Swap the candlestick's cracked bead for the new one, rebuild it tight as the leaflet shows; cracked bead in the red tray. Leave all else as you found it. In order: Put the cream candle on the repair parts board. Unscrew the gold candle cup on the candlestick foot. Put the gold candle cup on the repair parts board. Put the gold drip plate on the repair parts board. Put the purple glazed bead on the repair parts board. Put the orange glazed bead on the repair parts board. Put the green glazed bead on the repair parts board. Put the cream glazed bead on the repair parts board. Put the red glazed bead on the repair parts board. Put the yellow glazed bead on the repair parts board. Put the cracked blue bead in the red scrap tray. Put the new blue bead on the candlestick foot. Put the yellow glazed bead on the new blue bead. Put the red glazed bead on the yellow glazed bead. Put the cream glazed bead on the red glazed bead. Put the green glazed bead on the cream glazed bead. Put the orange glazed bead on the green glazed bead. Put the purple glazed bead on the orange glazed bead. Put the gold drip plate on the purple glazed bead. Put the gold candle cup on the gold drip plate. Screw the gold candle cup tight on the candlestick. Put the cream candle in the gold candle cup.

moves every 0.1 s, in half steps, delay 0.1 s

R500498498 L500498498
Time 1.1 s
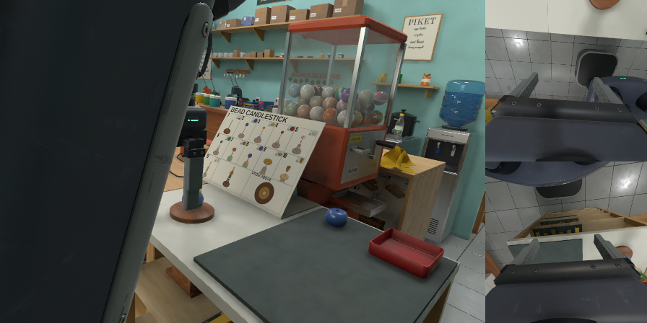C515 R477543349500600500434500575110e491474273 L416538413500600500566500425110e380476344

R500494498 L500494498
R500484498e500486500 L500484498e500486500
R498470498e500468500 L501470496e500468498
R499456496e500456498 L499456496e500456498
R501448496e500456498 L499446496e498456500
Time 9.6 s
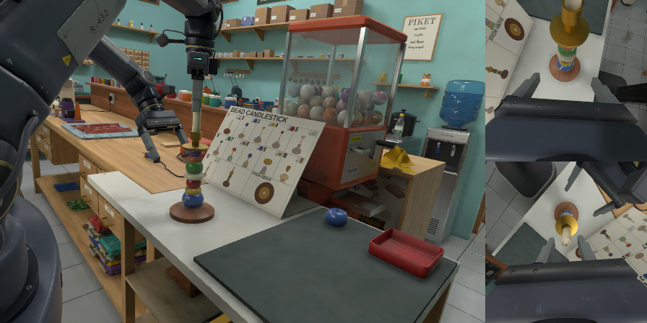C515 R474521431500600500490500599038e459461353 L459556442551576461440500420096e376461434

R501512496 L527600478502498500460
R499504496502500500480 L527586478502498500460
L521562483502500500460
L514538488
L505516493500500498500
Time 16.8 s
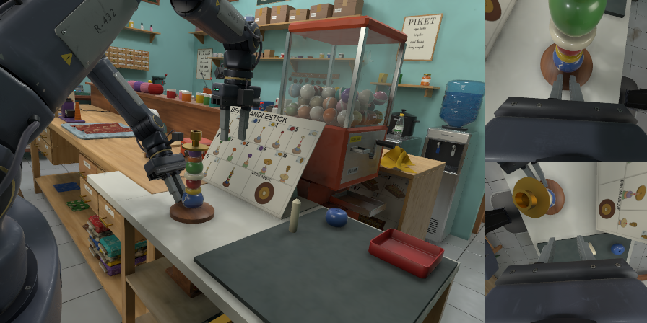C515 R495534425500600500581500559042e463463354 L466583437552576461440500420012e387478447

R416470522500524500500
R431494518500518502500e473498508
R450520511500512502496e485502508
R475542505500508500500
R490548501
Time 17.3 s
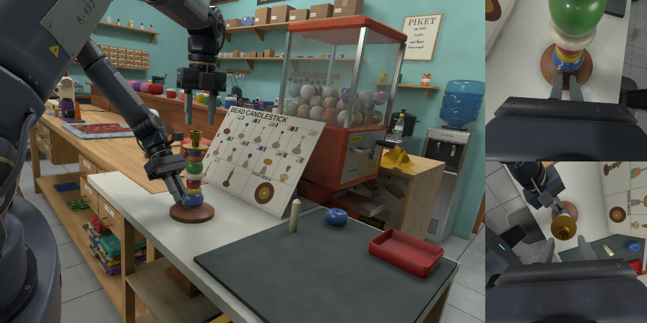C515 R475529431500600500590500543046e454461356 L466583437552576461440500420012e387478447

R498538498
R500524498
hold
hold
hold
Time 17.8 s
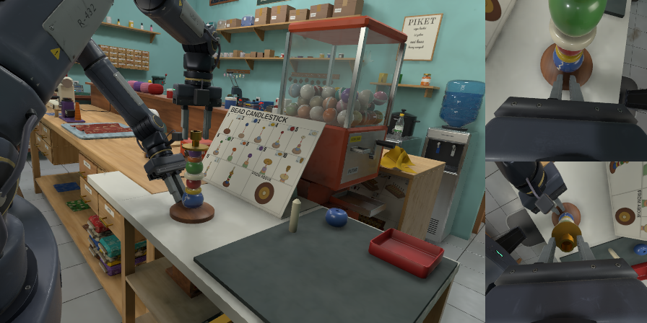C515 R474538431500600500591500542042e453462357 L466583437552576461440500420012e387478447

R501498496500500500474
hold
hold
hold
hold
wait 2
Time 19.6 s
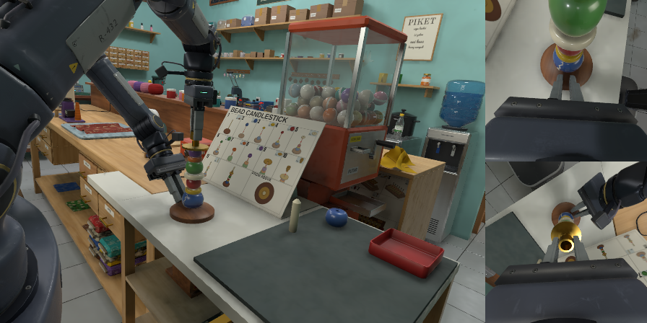C515 R474537431500600500453500589027e463463355 L466583437552576461440500420012e387478447

R498496498500390500500
R498496498500388500500
R498496498500390500500
R498496498500392500500
R498496498500390500500
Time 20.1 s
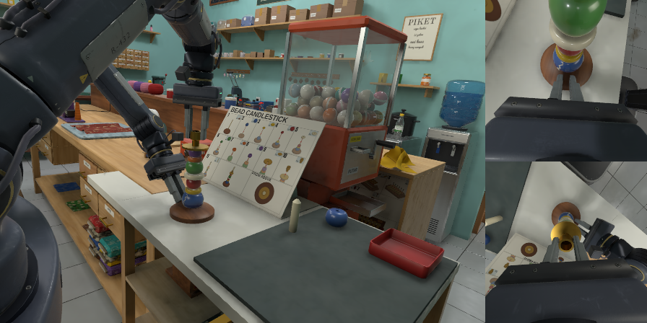C515 R474537431500600500400500507027e469465353 L466583437552576461440500420012e387478447

R498496498500392500500
R498496498500390500500e526516500
R498496498500390500500
R498496498500392500500
R498496498500390500500
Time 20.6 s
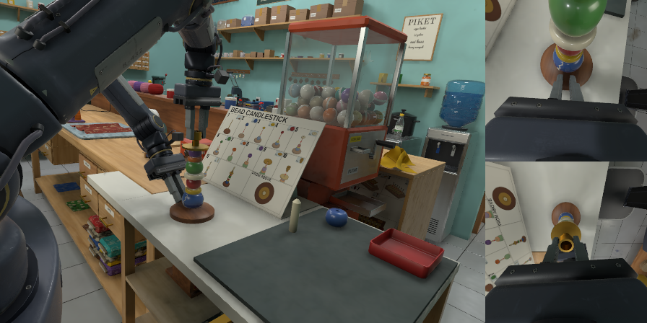C515 R474537431500600500441500420027e475469353 L466583437552576461440500420012e387478447

R498494498500390500500
R498494498500388500500
R498494498502390500500
R498494498502388500500
R498494498502390500500
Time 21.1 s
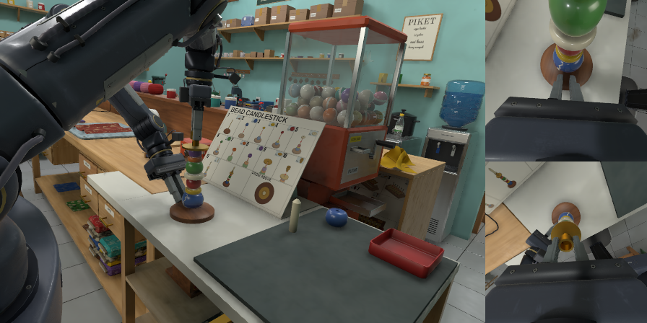C515 R474537431500600500535500406027e480472353 L466583437552576461440500420012e387478447

R498494498502396500500
R498494498502436500500
R498494498502474500500
hold
hold
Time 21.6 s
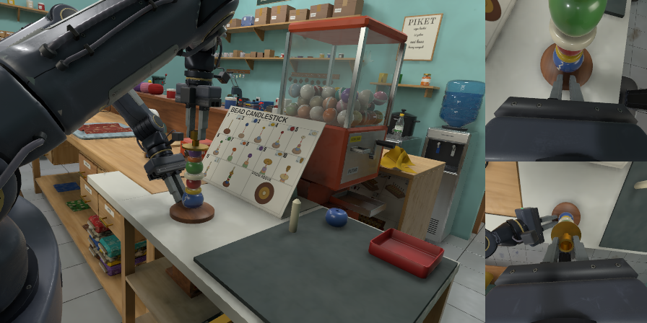C515 R474537431500600500582500443027e482475353 L466583437552576461440500420012e387478447

R500498498500500500500
hold
hold
hold
R500500498500500500500
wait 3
R500500498500500500510
R500500498500500500509
hold
hold
R500498498
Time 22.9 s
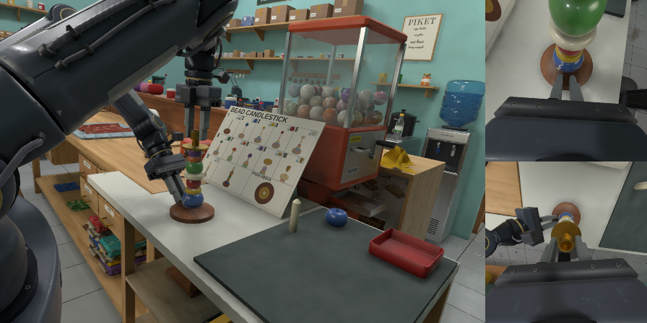C515 R474537431500600499583500444037e482475353 L466583437552576461440500420012e387478447

R500496498502530500500
R498494498502574500500
R496494497500602500500
R498498498500608500500
R500500498500612500500
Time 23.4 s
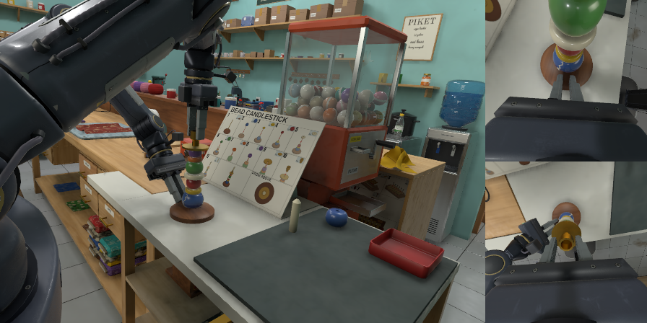C515 R474537431500600500551500414036e480473353 L466583437552576461440500420012e387478447

R501500496500610500500
R500498498500608500500
R500498498500612500500
R500500498500608500500
R500500498500610500500
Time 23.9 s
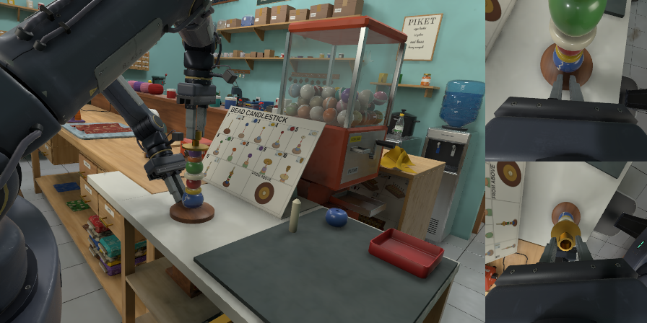C515 R474537431500600500454500411036e475469353 L466583437552576461440500420012e387478447

R500498498500610500500
R500498498500610500500e486492502
R500500498500610500500
R501500496500608500500
R500500498500608500500
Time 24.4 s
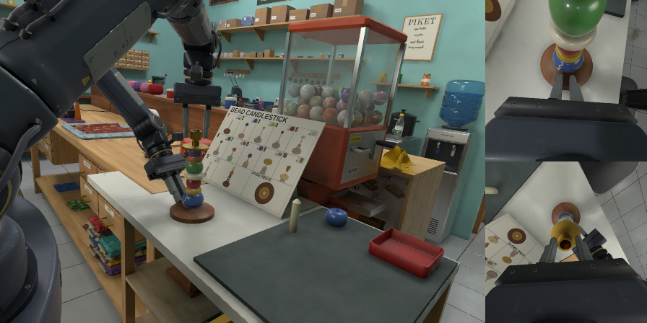C515 R474537431500600500400500492036e470466354 L466583437552576461440500420012e387478447

R500500498500610500500
R500500498502612500500
R500498498502610500500
R501498496500610500500
R500500498500610500500
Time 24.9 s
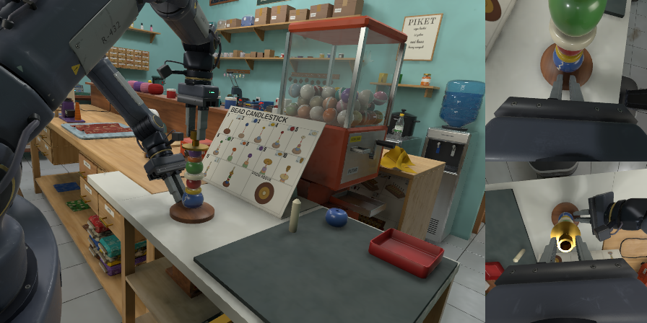C515 R474537431500600500440500580036e464463354 L466583437552576461440500420012e387478447

R500500498500610500500
R500500498500610500500
R500500498500608500500
R500500498502610500500
R500498498502610500500
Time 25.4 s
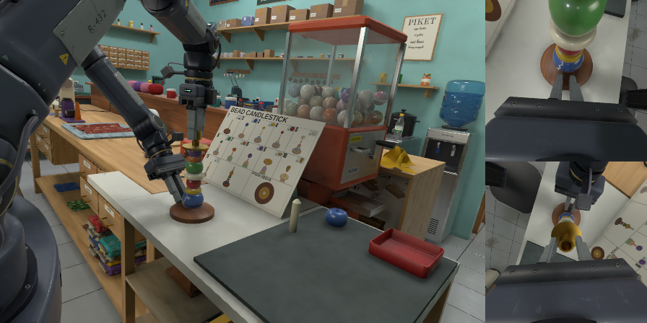C515 R474537431500600500535500594036e457462356 L466583437552576461440500420012e387478447

R501498496500608500500
R501500496500582500500
R500500498500538500500
hold
R500498498500500500480
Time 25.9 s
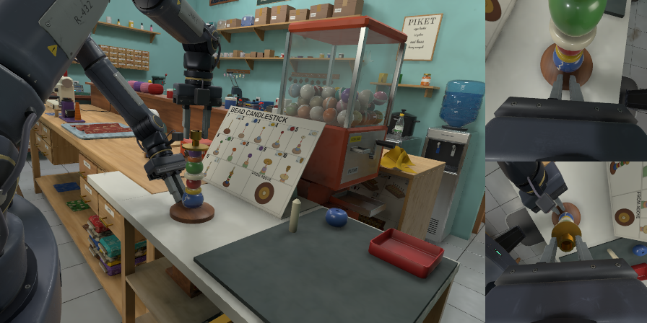C515 R474537431500600500591500542036e452462357 L466583437552576461440500420012e387478447

hold
hold
hold
hold
hold
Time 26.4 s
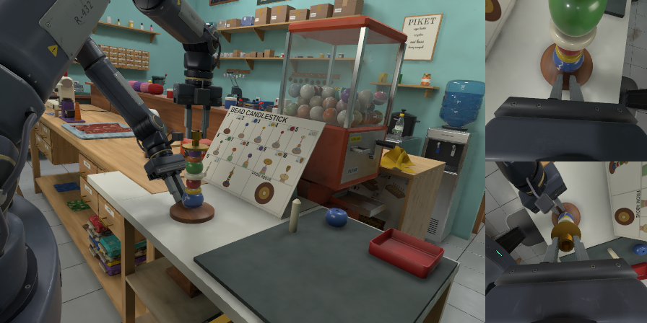C515 R474537431500600500591500542028e452462358 L466583437552576461440500420012e387478447

hold
R499500496500472500500
R499498496500428500500
R499498496500400500500
R499498496500390500500
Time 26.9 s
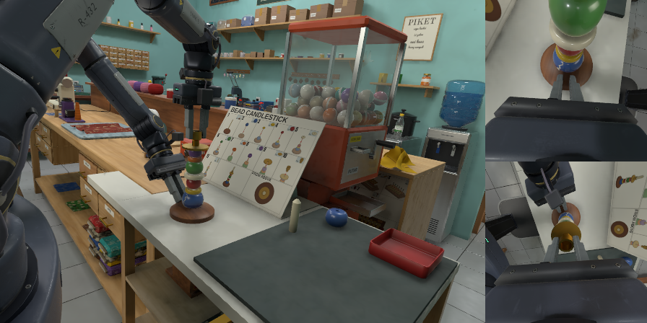C515 R474537431500600500572500569027e453462357 L466583437552576461440500420012e387478447

R499498496500388500500
R498498498500386500500
R498498498500388500500
R498498498500390500500e533510495
R498498498500390500500
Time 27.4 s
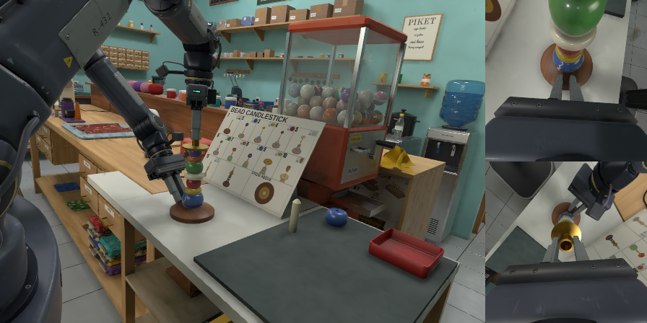C515 R474537431500600500480500598027e460462355 L466583437552576461440500420012e387478447

R500498498500390500500
R498498498500390500500
R498498498500388500500
R498496498500388500500
R498496498500390500500
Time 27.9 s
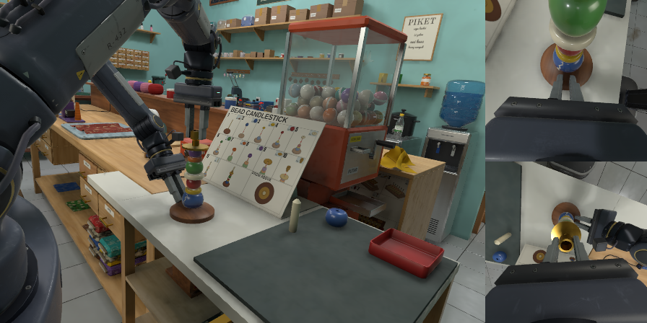C515 R474537431500600500406500535027e467465354 L466583437552576461440500420012e387478447

R498496498500390500500
R498496498500392500500
R498496498500392500500
R498496498500390500500
R498496498500388500500
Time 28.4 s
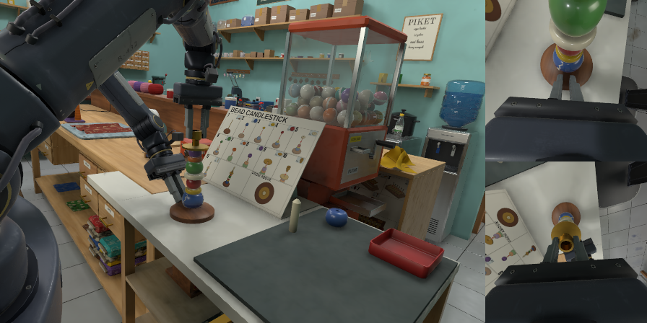C515 R474537431500600500420500440027e473467353 L466583437552576461440500420012e387478447

R498496498500388500500
R498496498500388500500
R498494498500392500500
R498494498500390500500
R498494498500390500500
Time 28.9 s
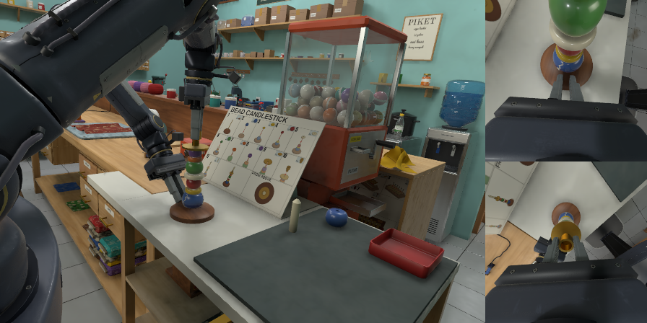C515 R474537431500600500508500400027e478471353 L466583437552576461440500420012e387478447

R496494497502388500500
R498494498502388500500e520518501
R498494498502420500500
R498494498502460500500
hold
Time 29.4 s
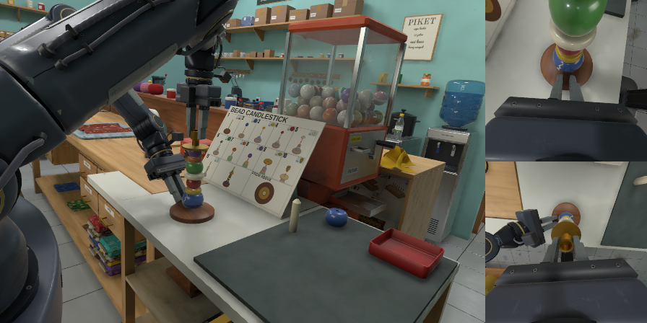C515 R474537431500600500581500441027e482475353 L466583437552576461440500420012e387478447

hold
R500498498500500500500
hold
hold
hold
R500500498500500500500
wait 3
R500500498500500500510
R500500498500500500509
hold
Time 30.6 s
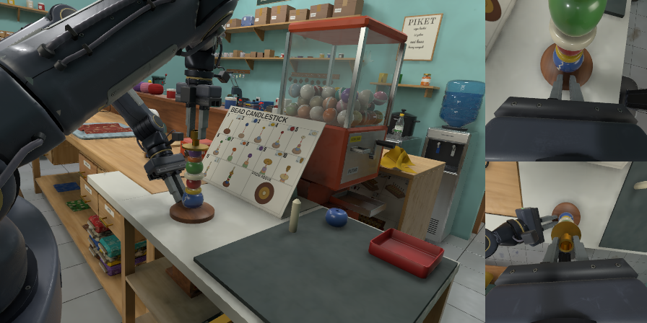C515 R474537431500600500582500443027e482475353 L466583437552576461440500420012e387478447

hold
R500498498500502500500
R498496498502532500500
R496494497502576500500
R499496496500604500500
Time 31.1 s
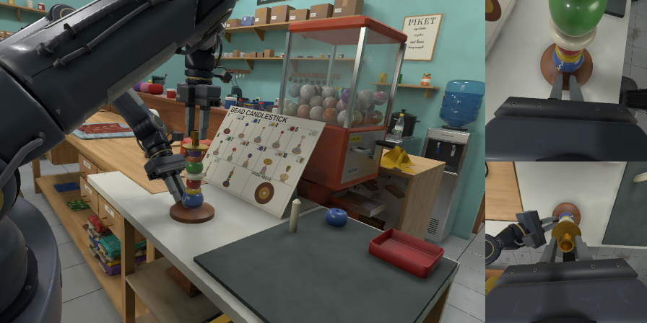C515 R474537431500600500572500430036e482474353 L466583437552576461440500420012e387478447

R500498498500608500500
R500498498500612500500
R500498498500610500500
R500500498500608500500
R500500498500610500500
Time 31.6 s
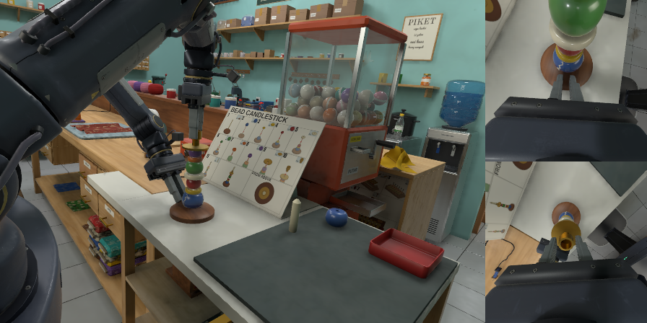C515 R474536431500600500481500402036e477470353 L466583437552576461440500420012e387478447

R500500498500610500500
R500498498500612500500
R500498498500612500500
R501500496500608500500
R501500496500610500500e488492500
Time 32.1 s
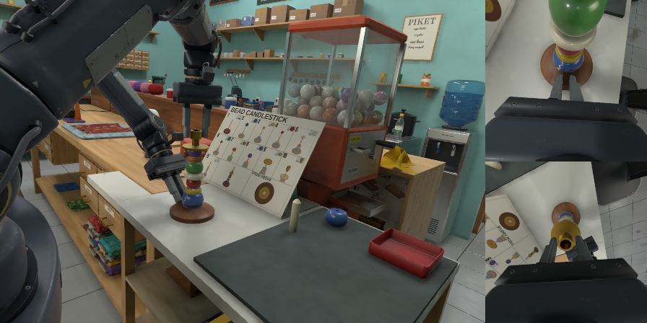C515 R474536431500600500407500464036e471467353 L466583437552576461440500420012e387478447

R500500498500610500500
R500500498500610500500
R500500498500608500500
R500498498502612500500
R500498498502610500500
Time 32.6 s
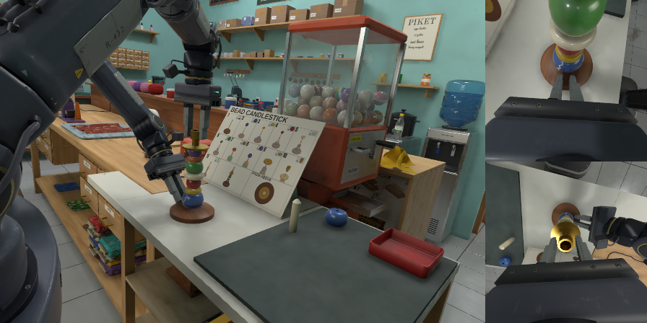C515 R474537431500600500420500560036e466464354 L466583437552576461440500420012e387478447

R500500498500608500500
R501500496500610500500
R501500496500608500500
R500498498500610500500
R500500498500612500500
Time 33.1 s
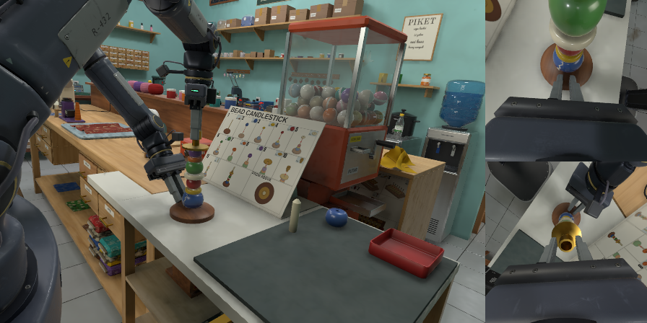C515 R474537431500600500507500600036e460462355 L466583437552576461440500420012e387478447

R500500498500610500500
R500500498502608500500
R500498498502608500500
R500498498500576500500
R498500498500534500500
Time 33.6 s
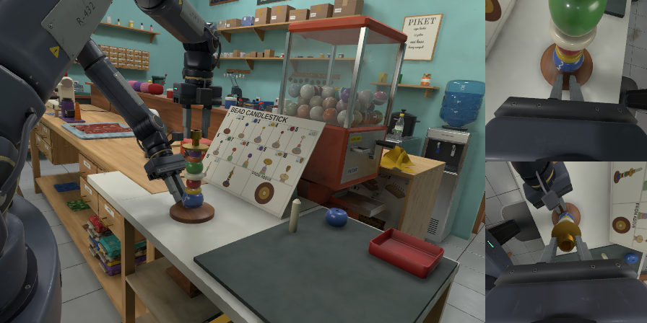C515 R474537431500600500587500549036e453462357 L466583437552576461440500420012e387478447

hold
R501498496500500500480
hold
hold
hold
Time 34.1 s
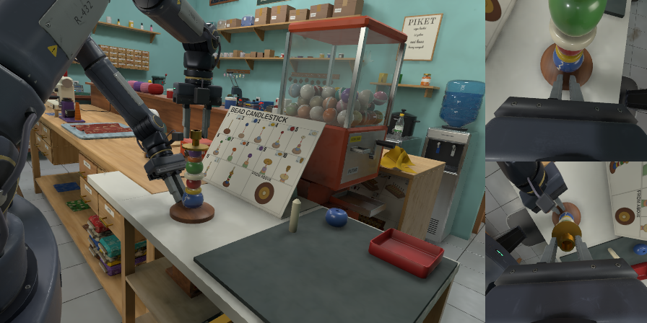C515 R474537431500600500591500542029e452462357 L466583437552576461440500420012e387478447

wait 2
R498500498500498500500
R498500498500468500500
R498498498500424500500
R498498498500396500500
R498498498500390500500
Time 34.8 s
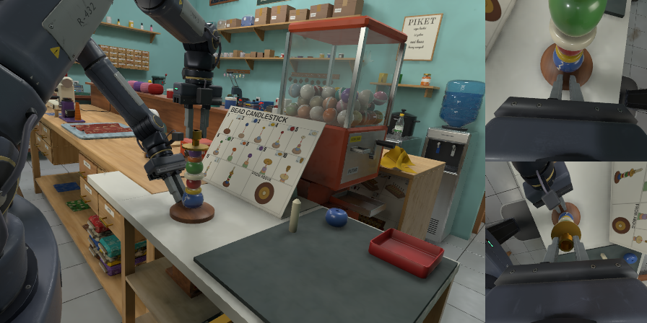C515 R474537431500600500577500564027e454462357 L466583437552576461440500420012e387478447

R498498498500388500500
R498498498500390500500
R498498498500390500500
R498498498500390500500
R498498498500388500500
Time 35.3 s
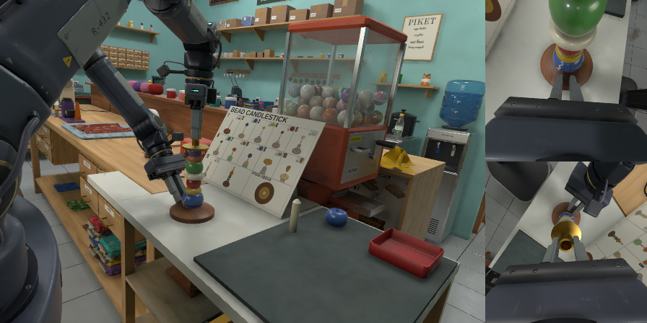C515 R474537431500600500488500599027e460463355 L466583437552576461440500420012e387478447

R498498498500390500500
R498498498500392500500
R498496498500390500500
R498496498500388500500
R498496498500388500500e529514496
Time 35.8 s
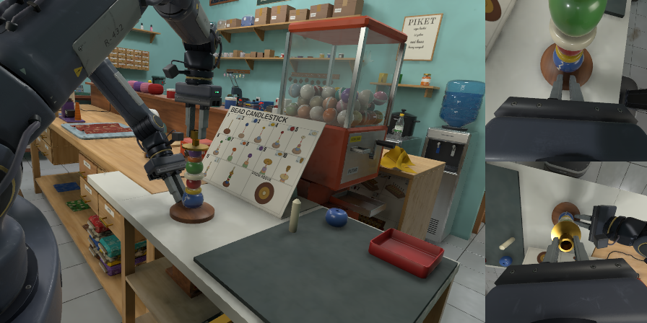C515 R474537431500600500410500544027e466464354 L466583437552576461440500420012e387478447

R498496498500388500500
R498496498500388500500
R498496498500390500500
R498496498500390500500
R498496498500390500500
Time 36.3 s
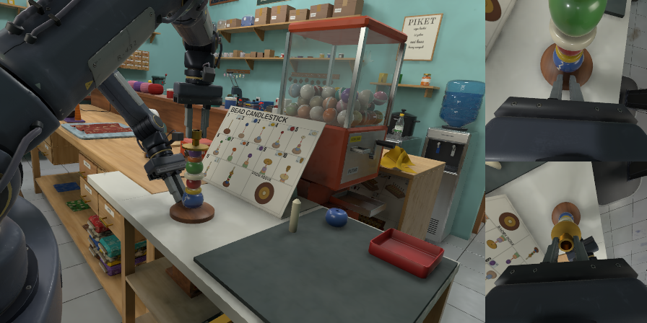C515 R474537431500600500416500446027e473467353 L466583437552576461440500420012e387478447

R498496498500392500500
R498496498500392500500
R498494498500390500500
R498494498500390500500
R498494498500392500500
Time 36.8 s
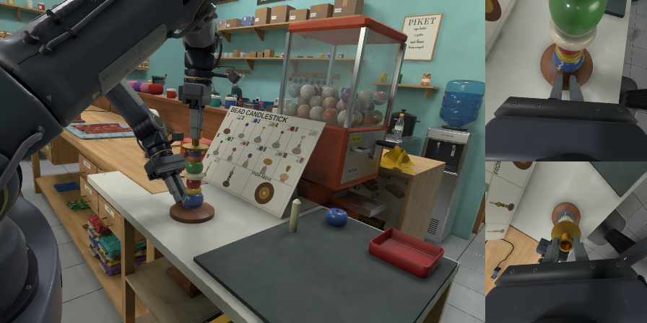C515 R474537431500600500501500400027e477471353 L466583437552576461440500420012e387478447

R498494498500390500500
R498494498502392500500
R498494498502420500500
R498494498502466500500
R498494498500492500500
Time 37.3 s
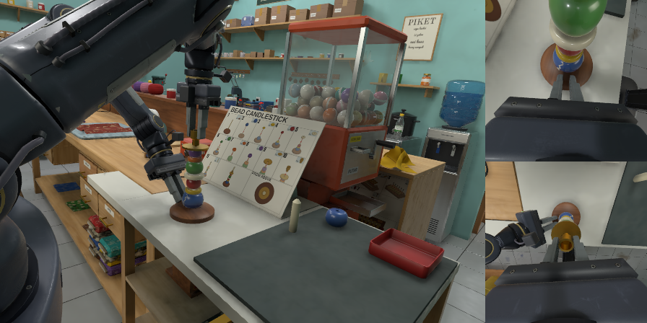C515 R474537431500600500580500440027e481474353 L466583437552576461440500420012e387478447

hold
hold
R500498498500500500500
hold
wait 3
R500498498500500500500
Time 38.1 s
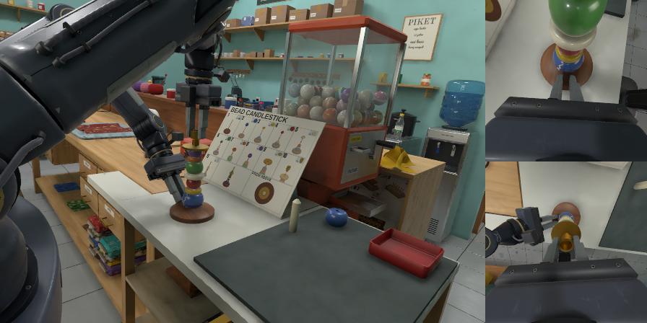C515 R474537431500600500582500443027e481474353 L466583437552576461440500420012e387478447

hold
hold
hold
R500498498500500500510
R500498498500500500509
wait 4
R498500498500518500500
R498498498502560500500
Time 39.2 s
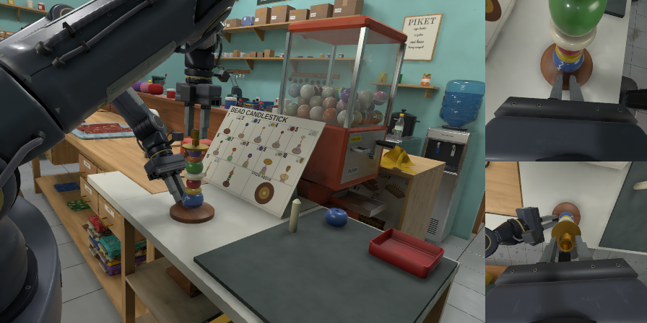C515 R474536431500600500582500442036e481474353 L466583437552576461440500420012e387478447

R498496498502594500500
R500496498500610500500
R498498498500612500500
R500498498500610500500
R500498498500608500500
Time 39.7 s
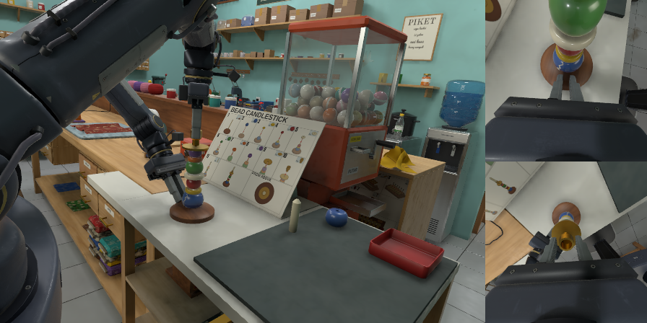C515 R474536431500600500508500400036e477470353 L466583437552576461440500420012e387478447

R500500498500610500500
R498500498500612500500
R501498496500610500500
R501498496500610500500
R500500498500610500500
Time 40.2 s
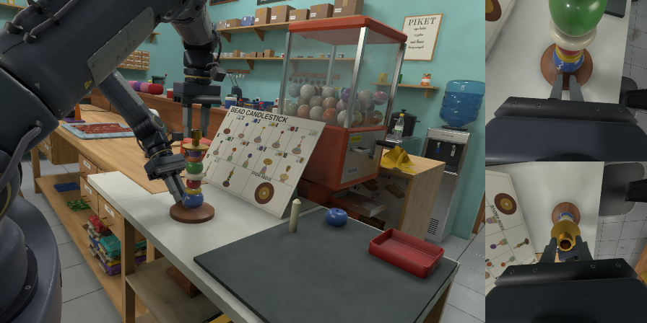C515 R474536431500600500420500440036e472467353 L466583437552576461440500420012e387478447

R500500498500608500500
R500500498502612500500
R500500498502610500500
R500498498500610500500e485496504
R500498498500608500500
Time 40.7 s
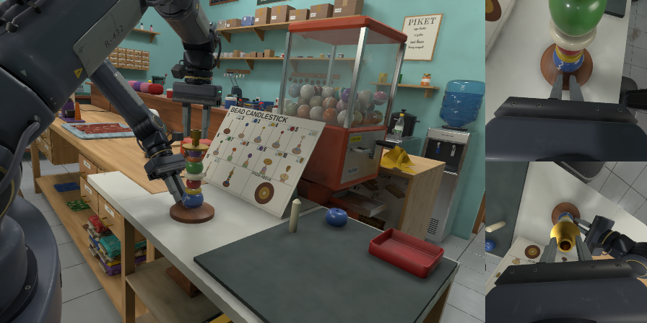C515 R474536431500600500406500535036e466464354 L466583437552576461440500420012e387478447

R500500498500612502500
R500500498500610500500
R500500498500610500500
R500500498500610500500
R501500496500610500500
